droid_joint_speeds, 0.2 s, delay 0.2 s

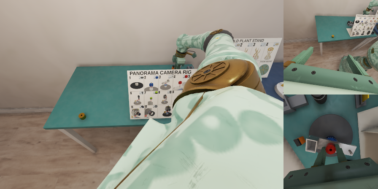R joints 47 83 -75 45 131 -76 -57, 268 -751 115, 0 0 -100, -57 82 0, 31. L joints 69 67 -41 92 -92 99 -79, 490 311 424, 23 -72 -65, -96 -29 -2, 110. Torso joints 402. Base. Head -54 50. Camera 90 -62 633, 37 -52 -77, -81 -58 0

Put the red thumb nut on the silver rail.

[0.03, -0.05, 0.01, -0.12, 0.04, -0.10, 2.01, 0.81, 0.00, 0.00, 0.00, 0.00, 0.00, 0.00, 0.00, 0.00, 0.000, 0.000, 0.000, 0.00, 0.00, 0.00]
